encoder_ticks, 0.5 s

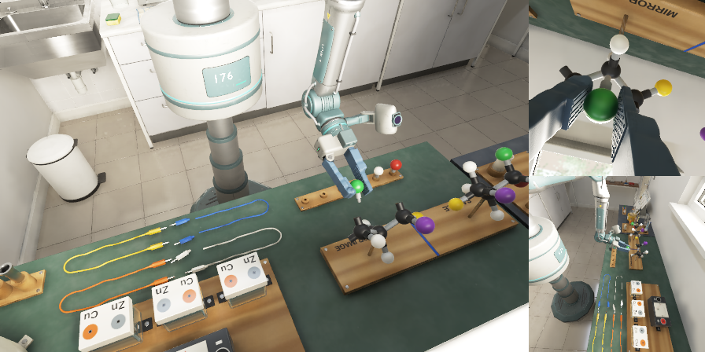R joints -21 74 112 29 -74 3, 633 109 157, 92 -15 -37, 16 99 0, 27. Torso joints 408. Base. Camera 914 -285 683, -61 31 -73, 49 87 -4
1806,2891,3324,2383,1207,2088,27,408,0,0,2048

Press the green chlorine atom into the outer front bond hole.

1890,2944,3281,2314,1010,2083,0,409,0,0,2048
